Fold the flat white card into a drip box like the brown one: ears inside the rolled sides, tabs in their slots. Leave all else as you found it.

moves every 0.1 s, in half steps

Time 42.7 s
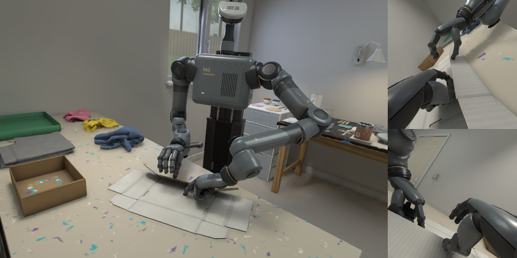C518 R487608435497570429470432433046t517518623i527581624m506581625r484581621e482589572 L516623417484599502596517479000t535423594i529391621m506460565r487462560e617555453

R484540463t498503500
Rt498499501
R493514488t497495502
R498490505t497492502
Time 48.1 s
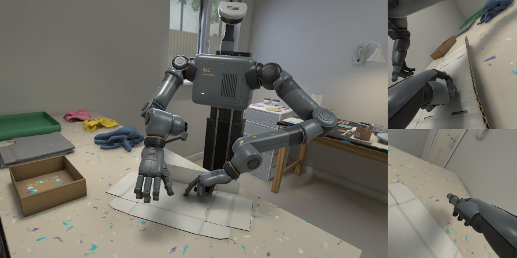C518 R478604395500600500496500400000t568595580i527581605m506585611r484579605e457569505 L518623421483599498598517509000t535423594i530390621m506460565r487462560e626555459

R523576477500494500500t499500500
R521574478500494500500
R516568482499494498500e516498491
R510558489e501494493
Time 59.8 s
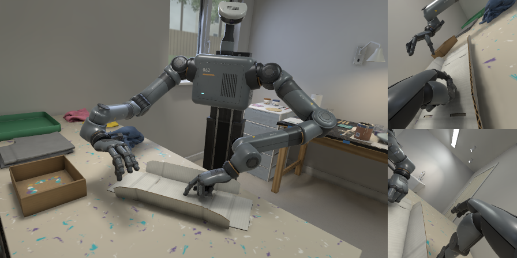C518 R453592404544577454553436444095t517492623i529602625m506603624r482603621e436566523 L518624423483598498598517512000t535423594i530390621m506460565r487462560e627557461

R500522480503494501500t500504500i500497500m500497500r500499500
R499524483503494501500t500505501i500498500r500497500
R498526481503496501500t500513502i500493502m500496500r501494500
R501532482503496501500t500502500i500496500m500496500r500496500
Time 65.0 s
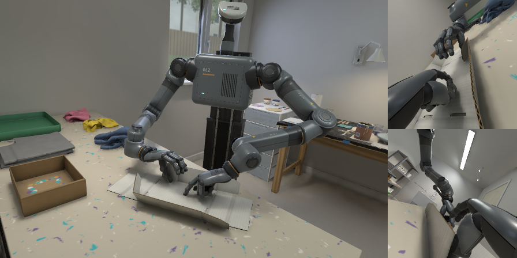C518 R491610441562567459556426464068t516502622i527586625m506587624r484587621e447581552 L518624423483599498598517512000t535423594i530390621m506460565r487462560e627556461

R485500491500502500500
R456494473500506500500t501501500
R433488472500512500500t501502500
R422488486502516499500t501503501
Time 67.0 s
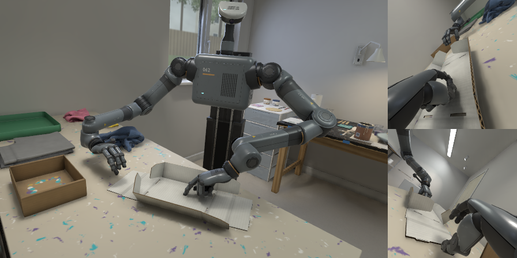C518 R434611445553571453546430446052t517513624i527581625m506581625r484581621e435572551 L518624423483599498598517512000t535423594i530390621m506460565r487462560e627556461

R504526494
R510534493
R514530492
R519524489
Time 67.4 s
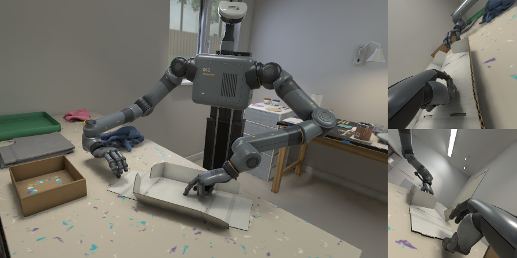C518 R436615444553571453547429447045t517520623i527581625m506581625r484581621e436573550 L518623423483599498598517512000t535423594i530390621m506460565r487462560e627556461

R524518490t499493500
R528514488t499490501
R528512488t500488501
R525514487501500497500t501488501
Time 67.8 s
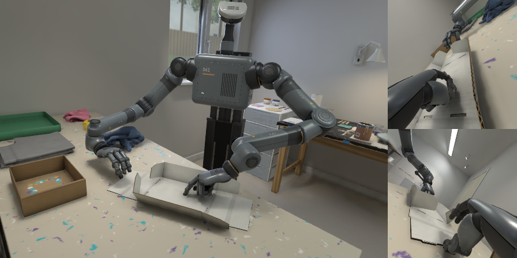C518 R439614443552571453547430446049t514516623i527581625m506581625r484581621e437574551 L518623423483599498598517512000t535423594i529390621m506460565r487462560e627556460

Rt503489501 Li498521505
hold
R516524491t505492501 L511540500
Rt506492501
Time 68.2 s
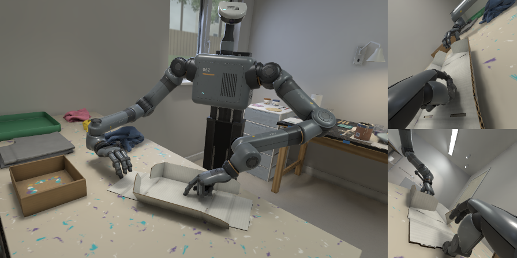C518 R440613443551572453548431446053t514512623i527581625m506581625r484581621e437574551 L518623423483599498598517512000t535423594i529390621m506460565r487462560e627556461

hold
Rt507493501
R518520490t507493501 L509540500
R520510491t508493501 L503540501i498521505
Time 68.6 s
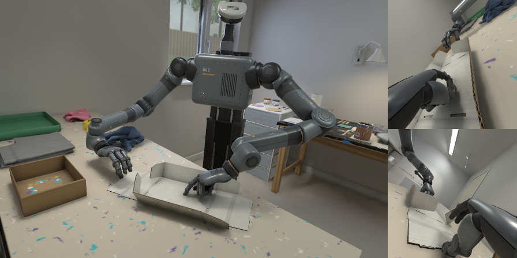C518 R441613442551572453548431446055t514510623i527581625m506581625r484581621e437574551 L518623423483599498598517512000t535423594i529391621m506460565r487462560e627556461

R521508493 L501540502
R518510492t509498501
R514510496t511502501 L505542502i499518504
R512504497t511505501 L505542502
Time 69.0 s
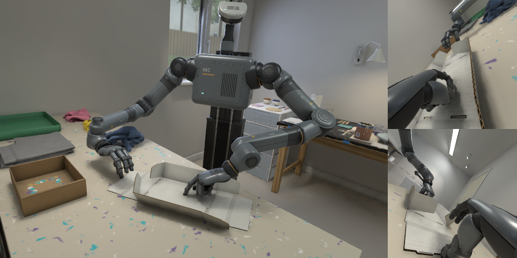C518 R442611442551572453548431446061t513504623i527581625m506581625r484581621e437574552 L517623423483598498598517512000t535423594i529393621m506460565r487462560e626557461

R512496497t512507501 Li499517504
R512488497t513509501e495498509
R512484497t514512501 L508542503502500480500i499516504
R512484497t514514500 Li499515504
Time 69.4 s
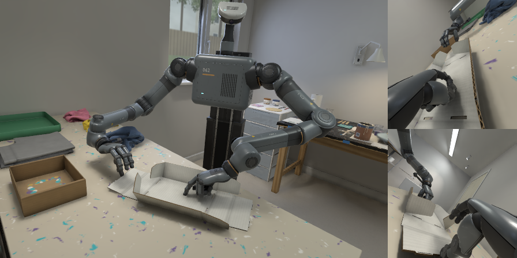C518 R442608442552572453548430447062t514502623i527581625m506581625r484581621e436573553 L517623423482598498598518512000t535423594i529394622m506460565r487462560e627557461

R512488497t514516500
R514498496t513517500 Li499513504
Rt513517499 Li499512503
R513508494t512516499
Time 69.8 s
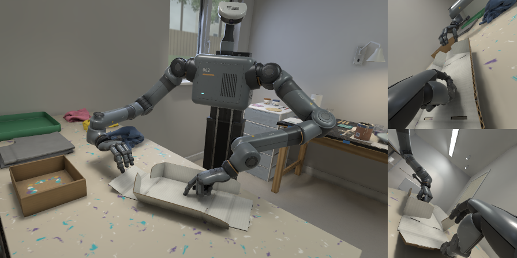C518 R442606442551572453548430447056t516508624i527581625m506581625r484581621e435572554 L517623423483598498598518512000t535423594i529394622m506460565r487462560e627557461

Rt512516499 Li499511503
R517508493t512513499i500502500m500502500r500502500 L508544503i499510503
R526498489506500498500 L512544502i500509503
R539486483511500504500i500501500m500501500r500501500 L513544501i500509503
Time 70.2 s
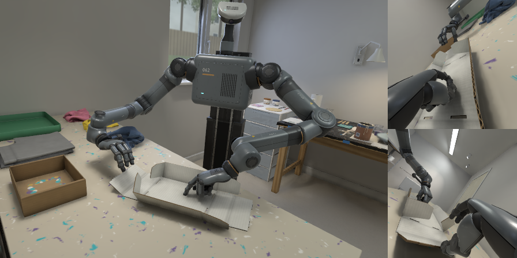C518 R443604441550574455549433445055t518512623i527582625m506583624r484583621e435572554 L517623423483598498598517512000t535423594i529392622m506460565r487462560e627557461

R551484478515500509500t511508500i500503500m500503500r500503500 L513542501i500509503
R557492475516500513500t510509500i500501500m500500501r500500501
R557502475516500513500t507498501i501505500m500505500r500505500 Li499510503
R553506477514502513500t504497501i500498500m500498500r500498500 L506538499
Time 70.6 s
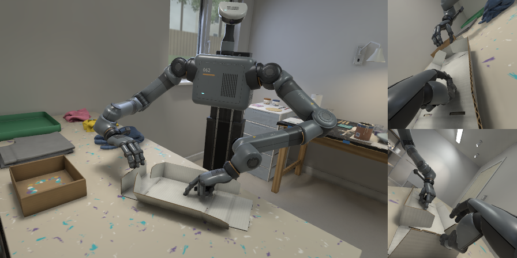C518 R453601437541584464557446438050t526520623i527585625m506585625r484586621e431567554 L519624423483599498598517512000t535423594i530387620m506460565r487462560e627557461

R549506477510502509500t502488502i500503500m500503500r500503500e489486485 Li499513504
R545508478i500498500m500498500r500498500 L504536500i499515505
R541514480495500493500t499487500i500504500m500504500r500504500 Li499516505
R539518483486500482500t498491500i500501500m500501500r500501500 L504536500i499516505
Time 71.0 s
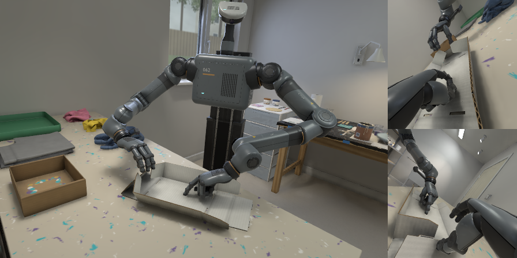C518 R463603433541584464557446438063t525507625i527586625m506586625r484586621e430567551 L518624423483599498598517512000t535423594i530387619m506460565r487462560e627556461

R509508496484502479500t497488499i501506500m500506500r499506500
R468492507485502480500t495488499i501507500m500507500r499507500 Li499517505
R443496514486500482500t494490498
R437510516488500483500t494494499 Li499517505
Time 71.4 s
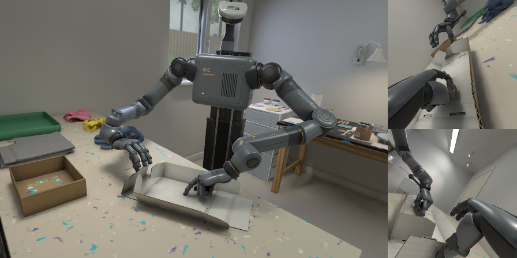C518 R457601436551573454548432445083t519494623i528593625m506593625r483593621e436572553 L518624423483599498598517512000t535423594i530388620m506460565r487462560e627556461

R446530512492500486500t495498499 Li499517505
R463544505494500492500t497502500 Li499517505
R488544497t500506501 Li499518505
R509538492 L509538500i499518506
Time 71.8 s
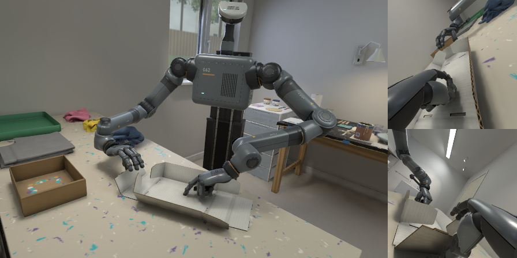C518 R452609438555568451544427448081t516496623i528593625m506594625r483594621e439576552 L518624423483599498598517512000t535423594i530389620m506460565r487462560e627556461

R521526489500498500500t501504501
R525512487t501502500
R523496488502500499500e496498502
R519482488t502503500
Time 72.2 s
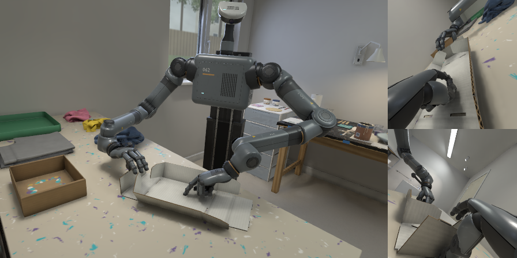C518 R456609436554569452545428447083t514494623i528593625m506594625r483594621e440576552 L518624423483599498598517512000t535423594i530389621m506460565r487462560e627556461

R517470488t504505501
R518466490t505508501
R521468489
R525470487t505509502
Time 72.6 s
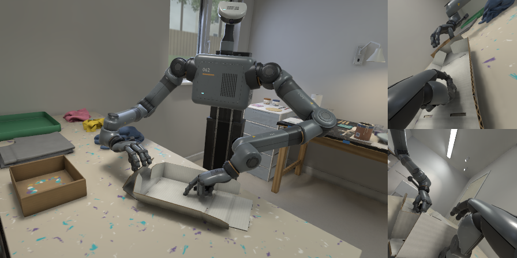C518 R459601435554569452545428447081t514496623i528594625m506594625r483594621e439575553 L518624423483599498598517512000t535423594i530389621m506460565r487462560e627556461

R527472486t506509502
R529476485
R506490493t506510502 Li499517504
R471510504t506509501
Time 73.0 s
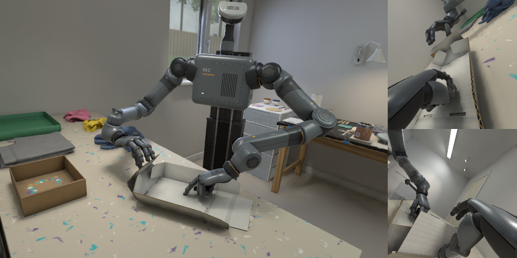C518 R461597435554569452545428448076t518502624i528594625m506594625r483594621e437574553 L518624423483599498598517512000t535423594i530388620m506460565r487462560e627556461

R452532510
R452548510 Li498520505
R466560506t500501500e507506491 L506536499
R482562499t499498500e510508487
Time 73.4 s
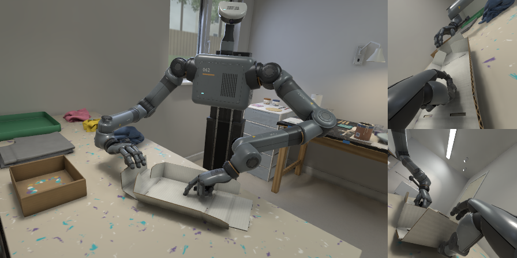C518 R453607438555568452544427448072t521506624i528594625m506594625r483594621e439575553 L518624423483599498598517512000t535423594i530389620m506460565r487462560e627556461

R509546492500498500500t497495500e512510486 Li498520505
R537518484499496498500t497494499 L509538500
R542492486497490497500t497496499 Li498520506
R535480496494484496500 Li498520506
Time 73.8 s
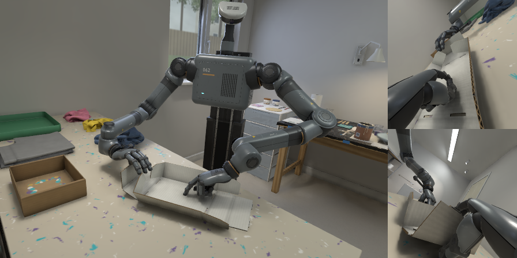C518 R460609436559566453546425452078t517500623i528594625m506594625r483594621e441577550 L518624423483599498598517512000t535423594i530389620m506460565r487462560e627557461

R519482498494486496500t499499500
R506494498
Li498521505
hold
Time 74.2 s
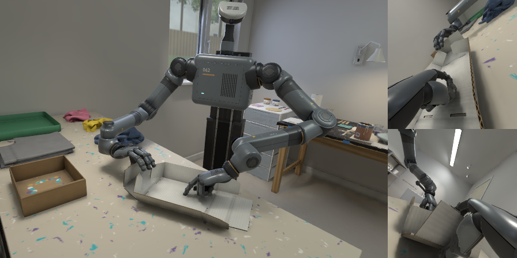C518 R462607437562564455547424456079t516498623i528594625m506594625r483594621e441577548 L518623423483599498598517512000t535423594i530390621m506460565r487462560e627556461

Rt501502501
R499504494 L511540500
hold
R501502493t502503500
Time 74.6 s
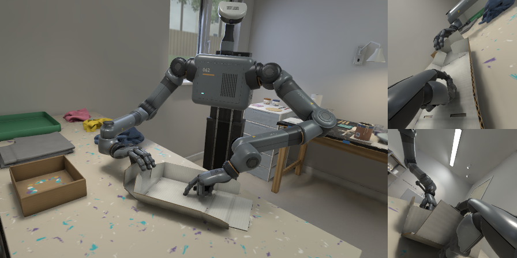C518 R461607437562564455547424456079t516498624i528594625m506594625r483594621e441577548 L518623423483599498598517511000t535423594i530390621m506460565r487462560e627556461

hold
R502504495
hold
hold
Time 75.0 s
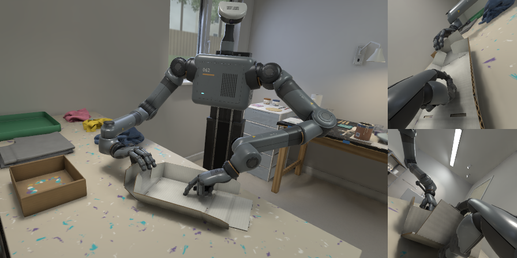C518 R462607436562564455547424456078t517500623i528594625m506594625r483594621e441577548 L518624423483599498598517511000t535423594i530390621m506460565r487462560e627556461

R506488499496486495500
R516474506490474491500
R520472507486470488500
R522476506488470488500
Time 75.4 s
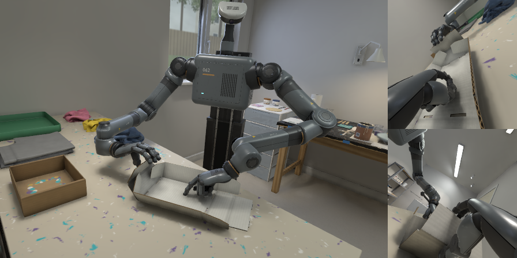C518 R466601439573557462549418471080t516497623i528594625m506594625r483594621e442577543 L518624423483599498598517511000t535423594i530390621m506460565r487462560e627556461

R529480501491474489500t502504501
R535482496494478492500t501504501i500498500m500498500r500498500
R524494496498486496500t501509501i500497500r500494500
R511504495500496500500t501511501i500497500
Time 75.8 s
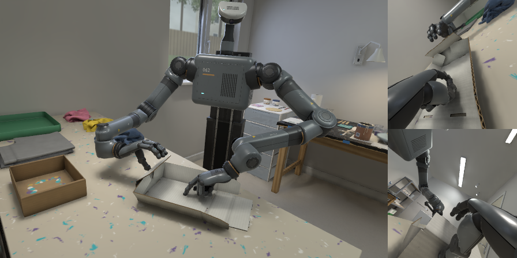C518 R472598439580552469549415482078t516498623i528591625m506592625r484590621e443577537 L518624423483599498598517511000t535423594i530390620m506460565r487462560e627556461

R502510495501500502500i500498500
R500510496t501509501i500498501m500498500r500498500
R499512494503500503500t501508501i500497501r500498500
R501512493i500498500
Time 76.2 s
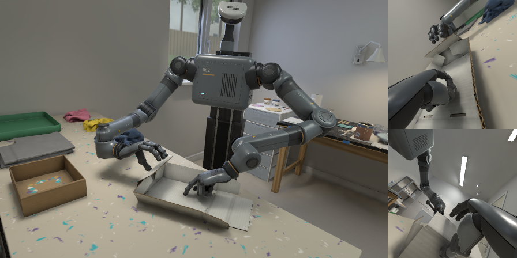C518 R472599439579554470551416481069t516504624i527589626m506590625r484587621e443577537 L518624423483599498598517511000t535423594i530390621m506460565r487462560e627556461

R502512495503502503500
R502512495502502504500m500499500r500499500
R500514496502500504500t501504500i500499500m500498500r500499500
R502514495504500505500t501504500i500498500r500498500
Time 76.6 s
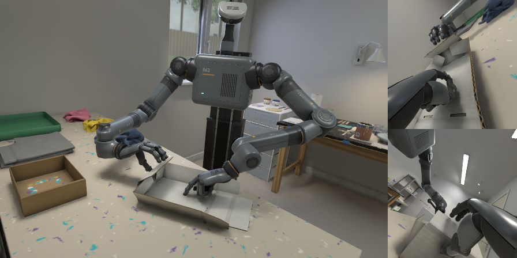C518 R472601439577556470553417481064t516508624i527588625m506589625r484586621e443576537 L518624423483599498598517511000t535423594i530390621m506460565r487462560e627556461

R502516495505502507500m500498500r500498500
R502516495505502511500t501504500i500497500m500498500r500497500e489492505
R503516492507500517500i500497500m500497500r500497500e483488505
R503516492510500522500t501504500i500497500m500497500r500497500
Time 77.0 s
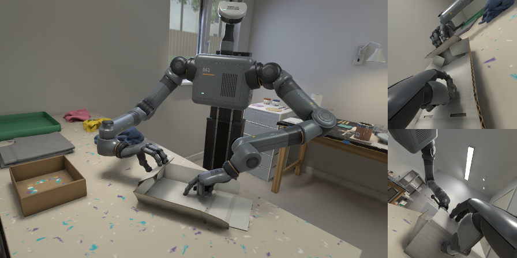C518 R473603439572563472560423478059t516511624i527585625m506587625r484583621e440575538 L518624423483599498598517511000t535423594i530390621m506460565r487462560e627556461

R504518494513500529500t501504500i500497500m500496500r500497500
R504518494512502534500i500497499r500497500
R503520492513502536500t501503499i500496499m500495499r500497500
R501520493512500534500t501503499r500497500
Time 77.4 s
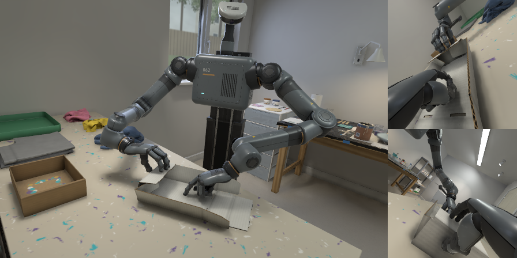C518 R474606439553582479577443471053t517516624i527584624m506587625r485579621e436571539 L518624423483599498598517512000t535423594i530389620m506460565r487462560e627557461

R498516494509500520500t500503499i500495500m500493499r500497500
Rt500502500r500499500
R494510496r500499500 L509538500
R494510496501500502500r500499500
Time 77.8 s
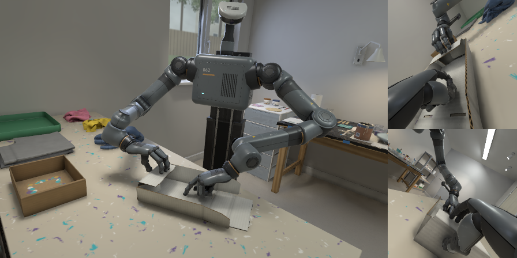C518 R473607439548586481580448470049t517518623i527582624m506584624r485578621e434570539 L518624423483599498598517512000t535423594i530389620m506460565r487462560e627557461

hold
R494510496502500499500 Li498522505
R492506497498500490500 Li498522505
R492500497494500481500
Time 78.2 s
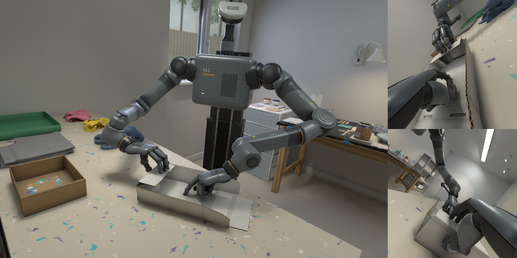C518 R473606439552583480578444471048t517517623i527581624m506582624r485578621e435570539 L518624423483599498598517512000t535423594i530390620m506460565r487462560e627557461

R494496496493500473500t500504500i500495500m500495500r500499500
R496492495492500471500m500497500 Li498521505
R498492494491500474500t500507499r500499500
R498492494492500475500i500497500m500497500r500499500
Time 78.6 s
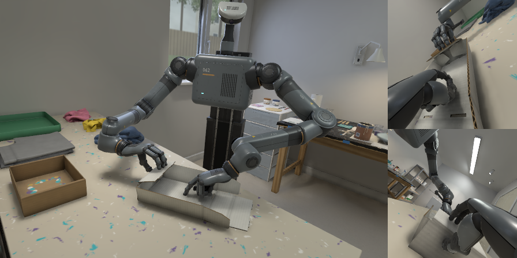C518 R473604439567570474565428475045t517516624i526577624m506579624r485577621e438574539 L518623423483599498598517512000t535423594i529390621m506460565r487462560e627557461

R498496494495500483500i500497500
Rr500499500
R503504492502500504500r500499500
R505506491505500511500
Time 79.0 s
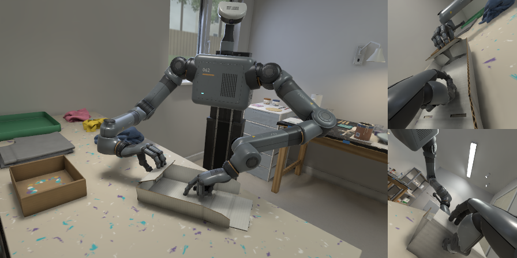C518 R472604439568568473564427476042t517517623i526575624m506576624r485576621e440575539 L518623423483599498598517512000t535423594i529390621m506460565r487462560e627557461

R505508491506500513500r500498500
R503510492506500513500
R504512494507500517500
R504514494510500522500r500498499e481482502 Li498520506
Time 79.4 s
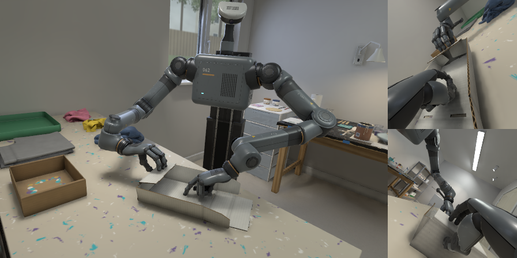C518 R473605439560577477572436473039t517521623i526575625m506576624r485574621e438573539 L518623423483599498598517512000t535423594i529390621m506460565r487462560e627557461

R504516494509500526500m500499500
R504520494509500526500
R501522493508500518500 Li499519505
Rt500503500i500496500m500497500
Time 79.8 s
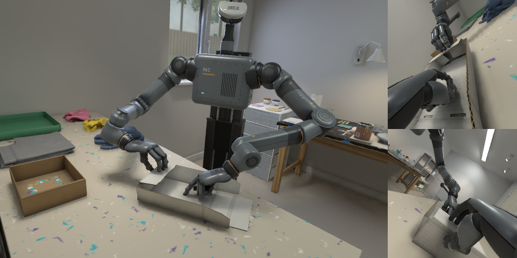C518 R473605439549585480579447470038t517522623i526576624m506577624r485572620e434569539 L518623423484599497598517512000t535423594i530390621m506460565r487462560e627556461

Rt500504500m500496500
Rt500504500i500495500 Li499519505
R502524495503502503500t500502500 Li499519505
R500520496499502494500
R498516494495500483500 Li499518504
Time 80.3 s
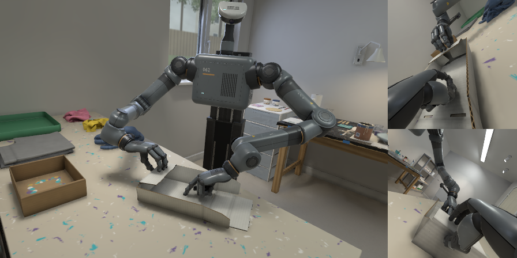C518 R473605439552583479578444470036t517524623i526575625m506577624r485572620e434570539 L518623423483599498598517512000t535423594i530390621m506460565r487462560e627557461

R498510494492500477500t501500500i500497500r500501501 Li499518504
R498502494493500475500t500495501i500501500m500499500r500504501
R498498494493500473500t500491501i500505500m500504500r499506500 Li499520504
R498496494491500474500t500494501i500503500m500502501r500503500
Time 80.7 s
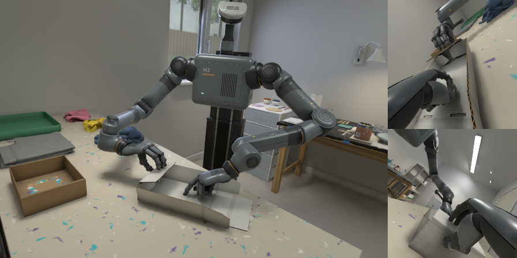C518 R472604439566571475566429475040t517520623i526575625m506576624r485576621e438573539 L518624423483599498598517512000t535423594i530389620m506460565r487462560e627556461

R494496496492500475500t500491500i501506500m500506500r500505500
R488496498493500479500t500495500i500502500m500502500r500502500 Li498521505
R487496499495500483500t500491500i501506500m500506500r499506500
R484498498495500485500t500496500i500502500m500502500r500502500 Li498522505
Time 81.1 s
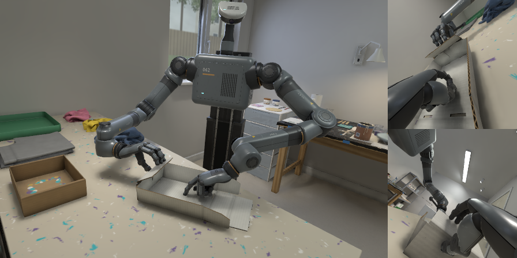C518 R471602440575560471556420479052t517511624i527580625m506580624r484580621e441575538 L518624423483599498598517512000t535423594i530389620m506460565r487462560e627556461

R484498498496500486500t500492499i501506500m500506500r499506500
R482500499497500488500t500496499i500503500m500503500r500503500 Li498522506
R482504499t500493499i501507500m500507500r499507500 Li498521506
R484508498t500498500i500503500m500503500r500503500 Li498523506
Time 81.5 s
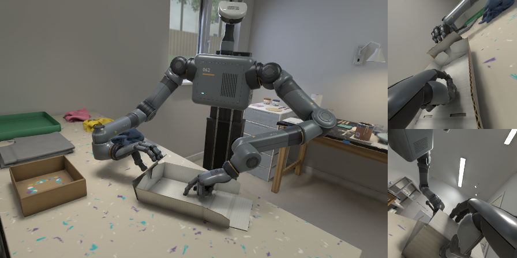C518 R468601441580552469548414482066t517503623i527586625m506586624r484586621e442576537 L518624423483599498598517512000t535423594i530389620m506460565r487462560e627556461

R499504494t500502501 Li498522506
R515496489t500505501i500497500m500497500r500497500
R521496489t500506501i500498500m500499500
R518500490t500509500i500496500m500498500r500495500 Li498522505
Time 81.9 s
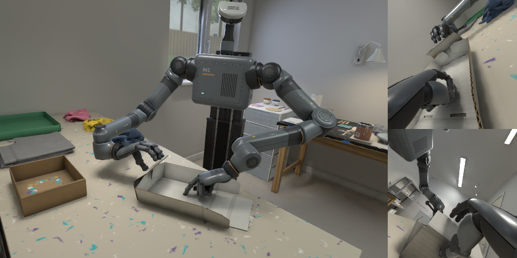C518 R470600440580552469548414482066t516503624i527586625m506586625r484586621e442576537 L518623423483599498598517512000t535423594i530390621m506460565r487462560e627556461

R509504492502500504500r500495500e494498502 Li498522505
R506508493502500506500t501508500i500497500m500498500 Li498522505
R506510493503500507500t501508500i500497500m500497500r500496500
R506512493503500507500i500497500m500497500r500497500 Li498521505
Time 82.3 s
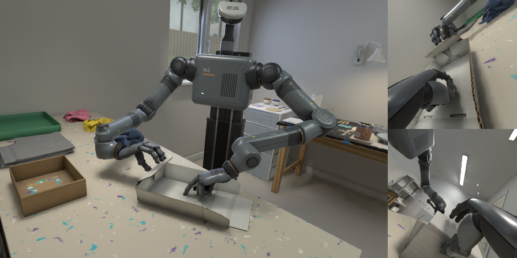C518 R471601440578555470552417481058t516510623i527582625m506585625r484581621e442576537 L518623423483599498598517512000t535423594i529391621m506460565r487462560e627556461

R504512494505500507500t501507500i500496500m500496500r500496500
R504512494505500507500t501506500i500496500m500496500r500496500
R506512493506500513500t501506500i500496500m500496500r500496500
R506514493506500519500t501505500i500496500m500496500r500496500
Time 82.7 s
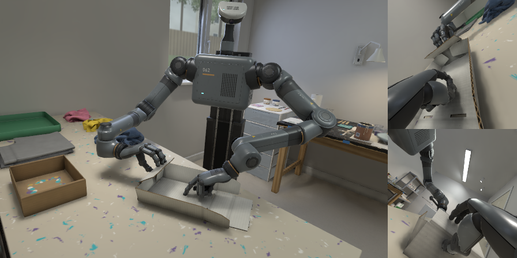C518 R472602439573562472558421478047t516515623i526578625m506580625r485576621e441575538 L518623423483599498598517512000t535423594i529391621m506460565r487462560e627556461

R506514493509500526500t501504500
R507516495513500529500
R506518493513500531500t500505500i500496500m500496500r500496500
R502520495512500532500
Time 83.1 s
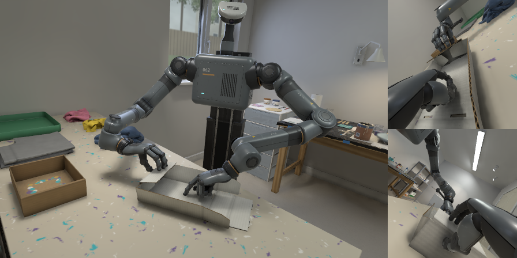C518 R473605439559577477572437472042t517519623i526576625m506578625r485573621e437572539 L518623423483599498598517512000t535423594i529390621m506460565r487462560e627557461

R500516496507500521500 Li498520505
Rt500503499i500495499m500495499r500498500 L511540500
hold
R498512494503500501500
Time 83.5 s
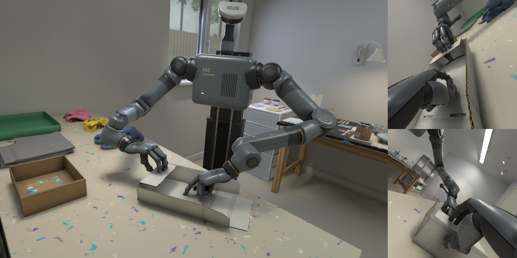C518 R473605439552583479578444471038t517522623i526574625m506577625r485570621e435571539 L518623423483599498598517512000t535423594i530390621m506460565r487462560e627557461

Li498521504
hold
R498512496503500503500
R498516496505500511500e491490500 Li498521505
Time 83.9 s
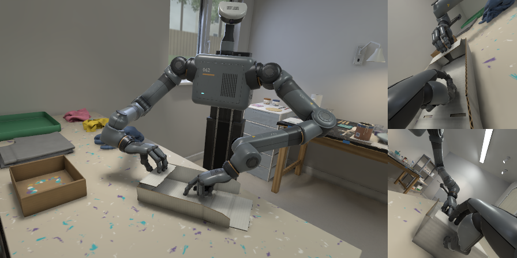C518 R473606439551583480578445470037t517522623i526574624m506576624r485570621e435570539 L518624423483599498598517512000t535423594i530390620m506460565r487462560e627557461

R498520496507500517500e488486497 Li498522505
R498524496510500518500e489488494 Li498522505
R498528494510500518500
Li498523506
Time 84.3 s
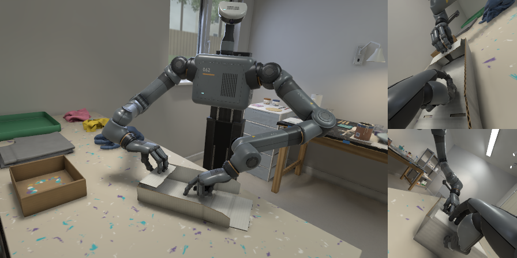C518 R473605439542589483583454469037t517523622i526575624m506577624r485570621e432567538 L518624423483599498598517512000t535423594i530390620m506460565r487462560e627557461

Li498523506
Li498523506
Li498523506
hold
R492532497
R490532498 Li498523505
